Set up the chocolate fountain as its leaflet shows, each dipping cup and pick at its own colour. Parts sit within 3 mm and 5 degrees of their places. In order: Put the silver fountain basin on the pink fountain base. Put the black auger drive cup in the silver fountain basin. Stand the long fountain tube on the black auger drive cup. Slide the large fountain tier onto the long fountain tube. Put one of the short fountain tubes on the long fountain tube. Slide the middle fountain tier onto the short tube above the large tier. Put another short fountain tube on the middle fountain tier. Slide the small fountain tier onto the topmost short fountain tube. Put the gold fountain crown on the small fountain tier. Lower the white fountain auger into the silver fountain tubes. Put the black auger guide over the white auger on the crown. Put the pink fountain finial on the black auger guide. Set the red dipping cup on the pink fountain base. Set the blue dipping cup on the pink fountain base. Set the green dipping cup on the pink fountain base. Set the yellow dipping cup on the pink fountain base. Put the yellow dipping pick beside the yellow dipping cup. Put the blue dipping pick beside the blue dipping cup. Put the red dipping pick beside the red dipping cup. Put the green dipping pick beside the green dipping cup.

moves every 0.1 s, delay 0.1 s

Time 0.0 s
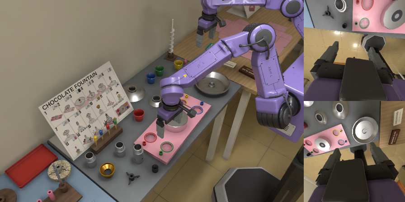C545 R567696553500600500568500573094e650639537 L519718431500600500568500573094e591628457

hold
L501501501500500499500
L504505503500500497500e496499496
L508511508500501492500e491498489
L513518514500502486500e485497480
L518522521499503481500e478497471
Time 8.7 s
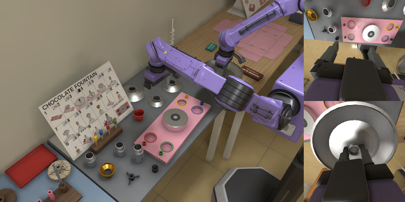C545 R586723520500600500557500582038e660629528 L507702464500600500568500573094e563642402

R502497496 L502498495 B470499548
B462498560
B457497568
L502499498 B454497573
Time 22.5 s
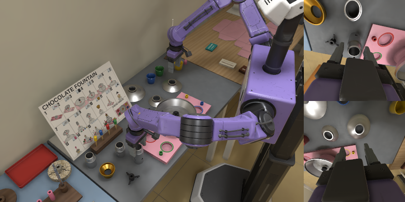C545 R531739554500600500557500582058e600638566 L486758433500600500557500582062e534659381

hold
hold
L500500500500500500460
L500500500500500500460
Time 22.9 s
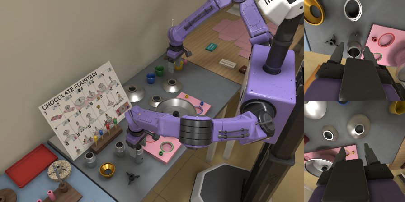C545 R531739554500600500557500582058e600638566 L486759433500600500557500582058e534659381

L500500500500500500460
L500500500500500500490
L500500500500500500490
L500500500500500500490
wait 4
R489500499501497502514 L501487501
R476501498501494504500 L504473503
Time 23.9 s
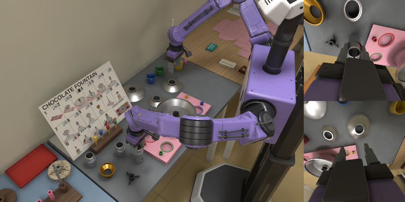C545 R531739554500600500557500582063e600638566 L486759433500600500557500582038e534659381

R459507496502490506500 L511457513
R448514495503488508500 L520450523e515475502
R440520494503486509500 L529448534e515472508
R436523494503485510500 L535451541e514472513
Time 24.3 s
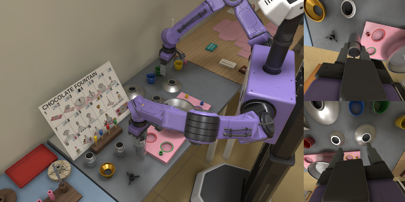C545 R518742553493600503548501588072e593642565 L490746438499600500557500582038e537654380

R435524493503485511500 L539455545
R436525493504485511500 L541459547
R436527493504484511500 L542462548
R437528492504484511500 L543464549e513475528
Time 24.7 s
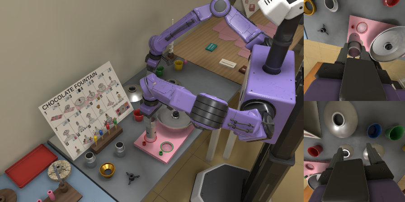C545 R497750550482598504532502595072e580653561 L502731453499600500557501582038e542644386

R440530493504485511500 L544467550e512478530
R445530493503486511500 L545471552e512480533
R458528495503488509500 L547479553e511482537
R472523497502491507500 L547490553e509486541
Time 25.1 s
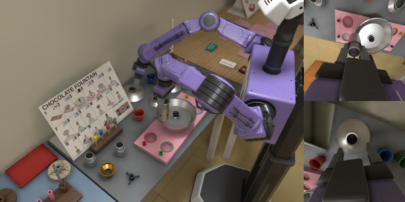C545 R477760548471596503515501599072e569669556 L516720469499600499557501582038e546636396

R486515499 L541511546
R494507500501497503500 L532531536
L520540523
L511536512
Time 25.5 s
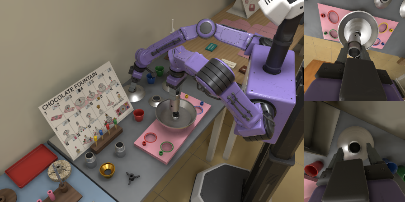C545 R472765548466594503509500600072e566677553 L529725484500600499557501582038e548633409

L504523504
hold
hold
L501500500
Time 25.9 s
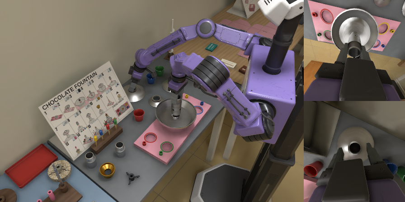C545 R472765548466594503509500600072e566677553 L530732486500600500557500582038e546635415

R500500500
hold
R500504500 L500502500
R500510500 L500507500
R500515500 L500513500e494506504
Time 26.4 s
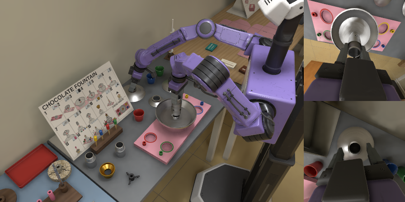C545 R472765548466594503509500600072e566677553 L530733486500600500557500582038e546635415

R500516500 L500516500
R500513501 L500517500
L500516500
L501512500
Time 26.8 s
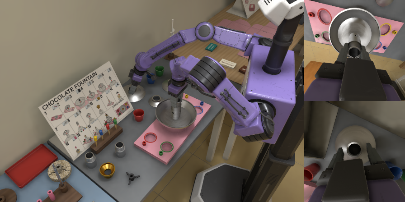C545 R472770548466594503509500600072e565681553 L530738486500600500557500582038e544636417

L501507500
hold
hold
R500500499500501500460
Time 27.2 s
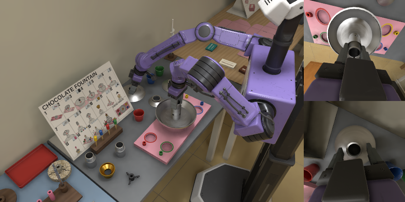C545 R472770548466594503509500600072e565681552 L530741486500600500557500582038e543637418

R500500499500501500460
R500500499500500500460
R500499500500500500490
R500499500500500500490
R500499500500500500490
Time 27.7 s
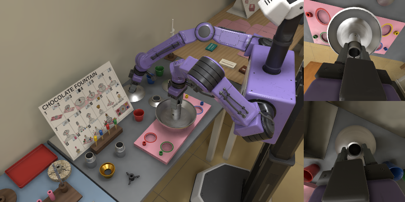C545 R472771548466594503509500600049e565681552 L530741486500600500557500582038e543637418

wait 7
R501498500
hold
hold
hold
R503488499 L500500500500500500520
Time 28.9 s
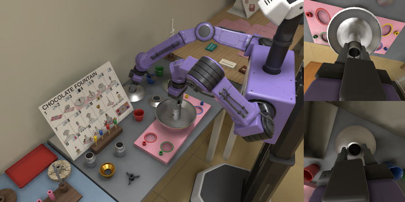C545 R472770548466594503509500600049e565681552 L530741486500600500557500582038e543637418

R507476497500499500500
R517462492500498500500e514461513
R529455487500496500500 L501498499
R538450482500495500500 L501489499
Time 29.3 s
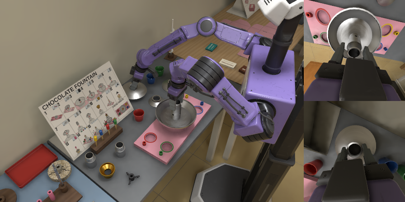C545 R475763546466594503508500600049e567675554 L530741486500600500557500582058e543638418

R543449480500495500500 L500477499
R545449479499496499500 L495463497501499502500e510490482
R546451479500496499500 L487456493501498503504e511489475
R546452477500495499500 L472460484502497504500
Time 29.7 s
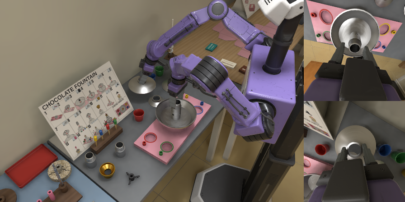C545 R488746540465594501503500600049e577655558 L529733485499600500557500582058e545635416

R546453474500495499500 L458471475502497504500
R545456470500495499500e538464502 L447485469502496504500
R544459465500495499500 L442496466502496505500
R543464459500495499500 L440503466502496505500
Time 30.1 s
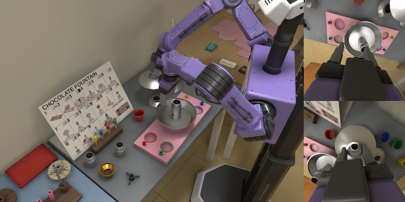C545 R503731532465594499497500600049e590641559 L516724477494600503554501584062e546634405

R541469454500495499500 L441509465502496505500e488516476
R538476448500495499500 L441513465503496505500e486519478
R535483443500495499500 L442516465503496505500e485520480
R531491438500495499500 L441518466503496506500e486520483
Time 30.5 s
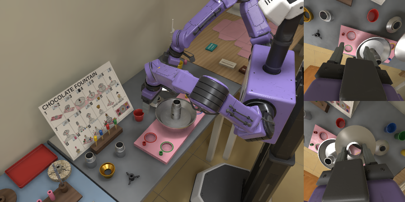C545 R517721517466594497492500600049e600632555 L496726466489599505550501587062e543639397

R528497436500495499500 L442520466502496506500e485522486
R525503437500495500500 L442521467502496506500
R523508442500495500500 L443522467502496505500
R517513455499496500500 L443522467502496506500
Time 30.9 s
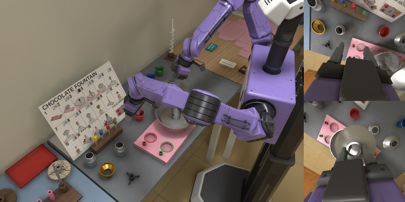C545 R526720496466594496486499599049e602626545 L477733455483598507546501589062e538646392

R512515469 L443523467503496506500
R506512484 L443524467503496506500
L443524468503496506500e483532497
R501502499500499500500 L443525468502495506500e483535500
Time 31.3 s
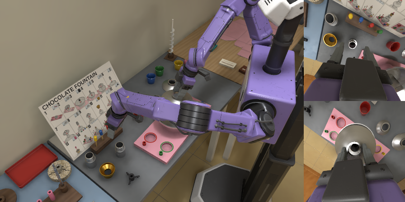C545 R530725486467594494483500599049e600625536 L458740443478597510542501591062e533654390

L444525468502495506500
L447528469502496505500
L451528473503496505500
L463527480502497505500
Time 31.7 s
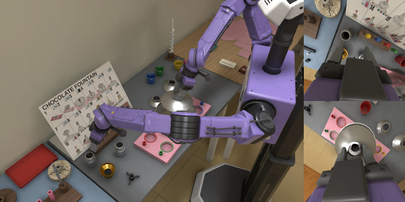C545 R530725486467594494483500598049e599626535 L440749433472595511537500593062e527666391

L475523487
L487515494501499503500
hold
R501499500
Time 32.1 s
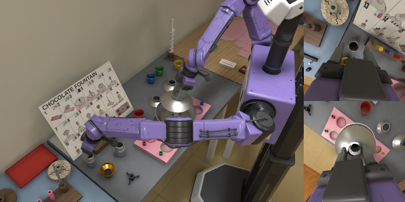C545 R530725486467594494483500598049e599626535 L432756428469594511535500594062e523676394

hold
hold
hold
R500505500 L500510500
R500512500e493503496 L500520500
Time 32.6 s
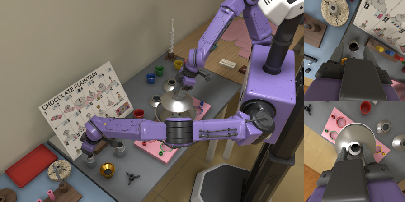C545 R530725485467594494483500598049e599626535 L431756428468594512535500594062e523676394

R500520500e490505493 L500527500
R500524500 L499525500
R500524500 L499517500
R501522500 L500508500500500501460
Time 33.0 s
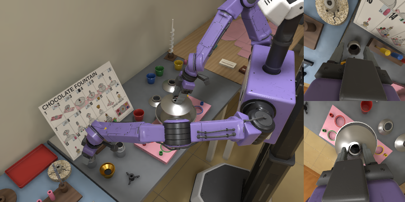C545 R530731485467594494483500598049e597627533 L431764428468594512535500594062e522680396

R501520500 L501502500500500501460
R501519500 L501500500500500500460
R501513501 L500500500500500500463
R501507500
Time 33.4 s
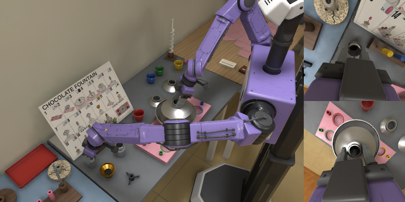C545 R530738485467594494483500599049e594628529 L431766428468594512535500594036e522682396

hold
hold
hold
hold
hold
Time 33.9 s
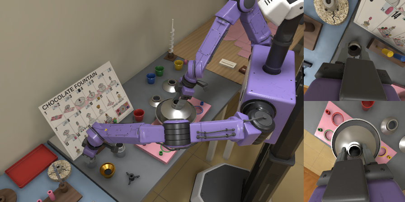C545 R530739485466594494483500598049e593628527 L431766428468594512535500594036e522682396

hold
hold
R500501500
hold
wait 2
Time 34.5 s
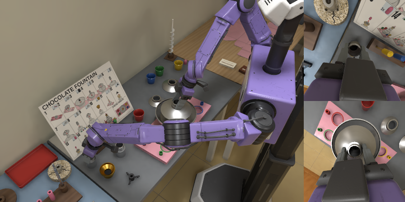C545 R530740485466594494483500598049e593629527 L431766428468594512535500594036e522682396

R500501501500500500521 L502487501
L506473503
L517458510500502500500
R501498500 L530452518500503500500e515457480
R501486500 L543451525500504500500
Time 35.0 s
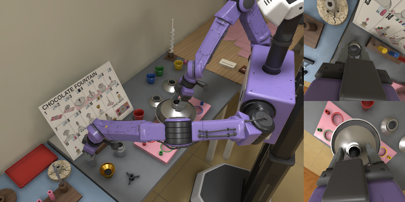C545 R530740486467594494483500598070e593629527 L433759429468594512535500594036e523676394

R501472500500500499500 L550455529500504500500
R501453501500500498500e515494532 L555459532500505499500
R502441503500500496503e519494537 L557463533500505499500
R505433509501500495500e523494539 L558465534500505499500
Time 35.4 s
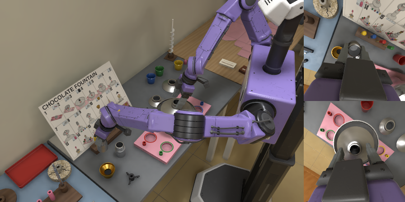C545 R530733485467594494483500599070e596627532 L448744438467594513539501592036e530660388

R509434517501500494500 L559467534500504499500
R516450532501500494500 L559467534500504499500e524468498
R522472546501500494500 L559468534500504499500e524470500
R525501555501500494500e521512551 L559469535500505500500e523472502
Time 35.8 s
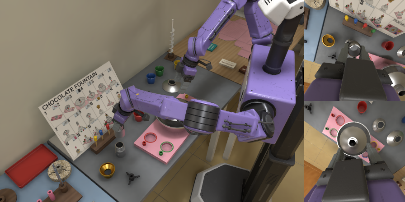C545 R532712490473596495483500599073e604625545 L467733449469594515544500590036e538648386

R525523558501500493500e514518551 L560470535500505500500e524473505
R522539558501501493500e508521546 L560472535500504500500e524474507
R518546557502500493500e507521538 L560474536500504499500e523475510
R512548556502500494500 L561476536500504499500e523477513
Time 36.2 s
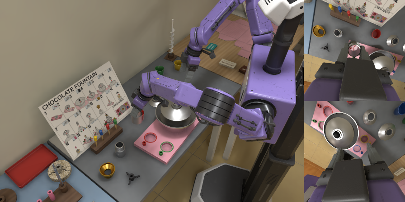C545 R540715509479598496483501598073e610630562 L486723460469594517548500588036e546639387

R508548556502500494500 L563479536500505499500e522478516
R501548557501500494500 L564485537500505500500e522479519
R496548557501501494500 L564491537500505500500e520480523
R489549557502501495500e485524517 L563499537500504500500e513486524
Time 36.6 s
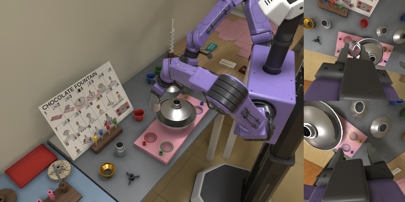C545 R543731527486599497482501598073e611638572 L506716472470594518552500585036e554631392

R485548556502500495500e481523513 L559505534500504499500e506491524
R480548554502500495500e477526511 L547513526500504499500e501496523
R478547552502500495500e475530511 L532516518
R478549550502500495500 L517513510
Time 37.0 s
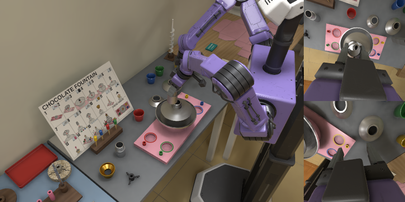C545 R538746545493600498483501599073e605646578 L526717483471594519556501583036e558627400

R481548546502500495500
R486543535501500496500
R491534523501500497500
R495521512 L500500499
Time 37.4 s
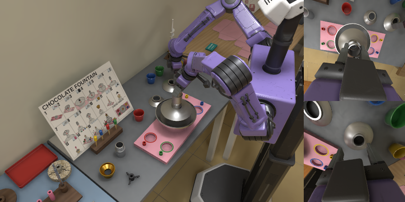C545 R532762561499600499483501599073e597657581 L530720486471594520557500582036e558626403

hold
hold
hold
hold
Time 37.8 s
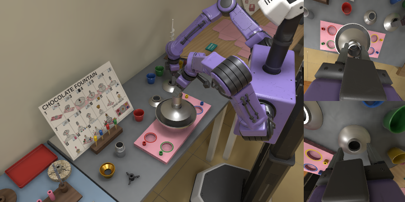C545 R530767564500600500483500599073e594660581 L530720486472594520557500582036e558626403

R500507500 L500504500
R499513500 L500508500
R500517500 L500513500
R499515500e495510501 L500514500
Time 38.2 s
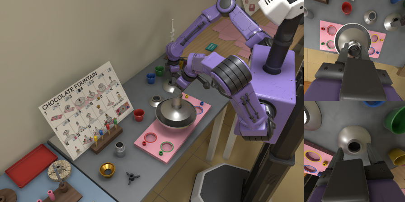C545 R530770564500600500483500599073e593661580 L530722486471594520557500582036e557626404

R500510500 L500511500
L501506500
hold
hold
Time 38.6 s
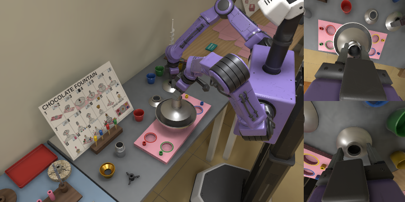C545 R530773564500600500483500599073e592664581 L530725486472594520557500582036e557627406

hold
R500500500500500500460
R500500500500500500460
R500500500500500500460
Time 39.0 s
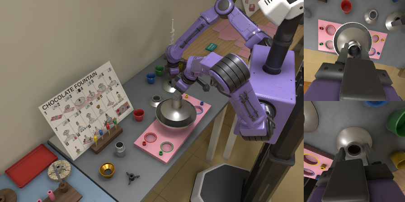C545 R530773564500600500483500599049e592664581 L530725486472594520557500582036e557627407

R500500500500500500490
R500500500500500500490
R500500500500500500490
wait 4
R500488498 L500500500500500500522
R500475494
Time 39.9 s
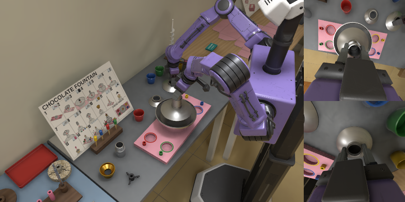C545 R530773564500600500483500599048e592664581 L530725486471594520557500582041e557627407

R500458486
R500447477e513472493 L500498499
R501441469e514469490 L500488499
R500439466e513469487 L499476499
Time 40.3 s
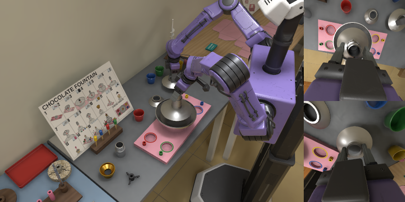C545 R530760559500600500483500599048e595657579 L530725486472594519557500582058e557627407

R500439465e512469484 L496462497499500499500
R500438464e511470483 L490456492498500497503e496506471
R500439462e510472482 L476461483497500496500e488513468
R500440460e509473480 L461474474497500495500
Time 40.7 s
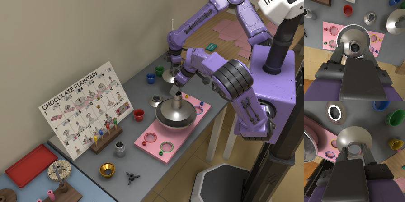C545 R530740548500600500483500599048e599647575 L528713485473594519557500582061e558627400

R499443457e506475477 L449493467496500494500
R499445454e504476474 L446509465496500494500
R499450450e500478471 L446523465496500494500
R500455445e497480469 L449530466496500495500
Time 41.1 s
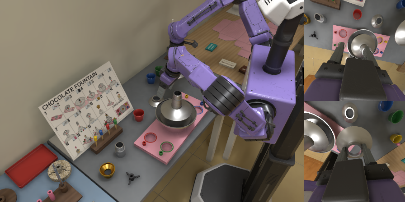C545 R530721534500600500483500599048e602638568 L512710474480597515558499582061e551633391

R501464440 L451535467496500495500
R500472435 L452538468495500495500
R500483432 L453541468495500495500
R500492430e482493459 L454542469496500496500
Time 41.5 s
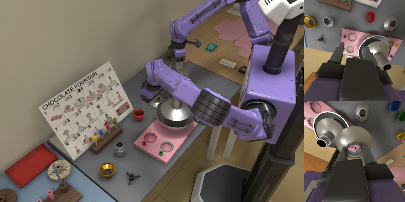C545 R530709514500600500483500599048e600632556 L496722464486599510558500582061e543642387

R500502432e480498460 L455543470496500496500
R500508436e480501462 L456544471496499496500
R500513451 L456544471496500495500
R500516467 L457545472496500495500
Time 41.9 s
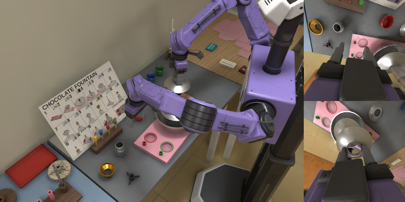C545 R530709492500600501483499599048e594630543 L481736453492600506558500582061e535651389

R500512483 L459546474497500495500e479536511
L464545477497500496500e480536513
L473539483497500497500e484532512
R501500500 L482530488
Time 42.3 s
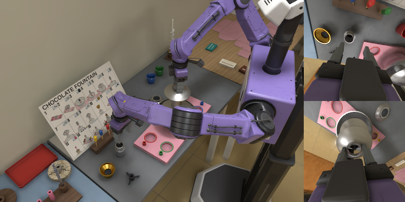C545 R530713485500600500483500599048e591631537 L467751444499600502558499582061e528663392

L491518495
L497508499499500500500
hold
L500500501
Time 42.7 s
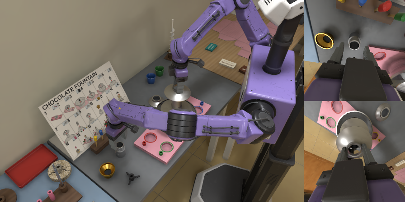C545 R531713485500600500483500599048e591631537 L464758442500600500558500582061e525669395

L500500500
hold
R500503500 L500505500
R500508501 L500515500
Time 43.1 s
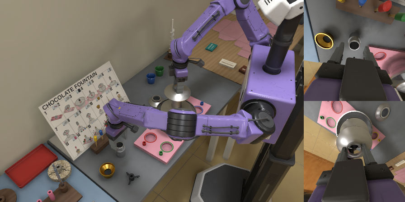C545 R531713485500600500483500599048e591631537 L464758442500600500558500582061e525669395

R500514501 L500523501
R500519501 L500526501
R499521501 L500521501
R500521500 L500513500
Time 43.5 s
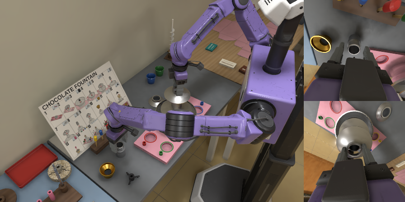C545 R530718486500600500483500599048e590632537 L464765442500600499558500582061e524671397

R501520500 L500505500501500501460
R501519500 L500501500501499501460
R501515500 L501500500500499500460
R500509500 L501500500500500500464
